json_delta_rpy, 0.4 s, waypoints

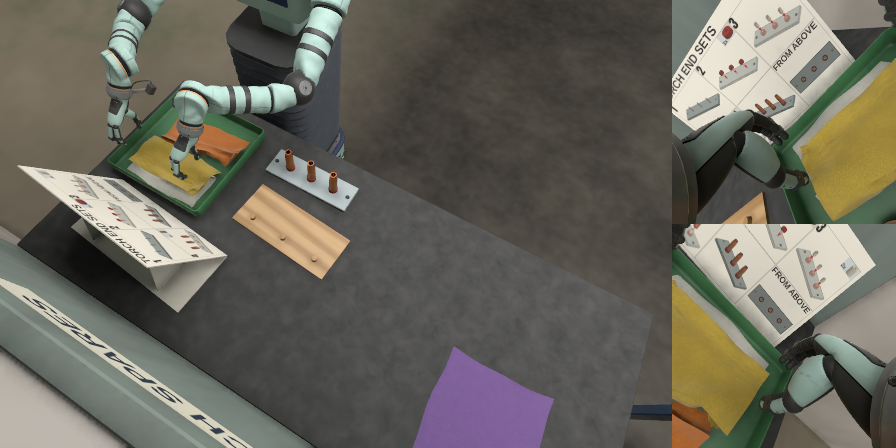R 631 -122 103, -4 1 -100, 100 -4 -4, 50, tips 13 8 104, 18 71 105, 3 71 105. L 639 92 104, -4 0 -100, -100 3 4, 50, tips 13 -8 105, 17 -71 106, 3 -71 105. Base. Camera 989 728 1028, -38 -19 -91, -48 88 2

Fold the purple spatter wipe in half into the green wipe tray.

{"right": {"position": {"x": -39.2, "y": 1.4, "z": 33.3}, "rotation": {"roll": -0.3, "pitch": -1.9, "yaw": 0.0}, "thumb": {"thumb_x": 0.1, "thumb_y": 0.1, "thumb_z": 0.0}, "index": {"index_x": 0.1, "index_y": 0.2, "index_z": 0.0}, "middle": {"middle_x": 0.0, "middle_y": -0.2, "middle_z": 0.0}}, "left": {"position": {"x": -39.2, "y": 1.4, "z": 32.5}, "rotation": {"roll": 0.0, "pitch": -1.8, "yaw": 0.0}, "thumb": {"thumb_x": 0.1, "thumb_y": -0.1, "thumb_z": 0.0}, "index": {"index_x": -0.1, "index_y": 0.1, "index_z": 0.0}, "middle": {"middle_x": 0.5, "middle_y": 0.1, "middle_z": 0.0}}, "base": {"forward": -0.2, "left": -0.2, "turn_left": 0.0}}
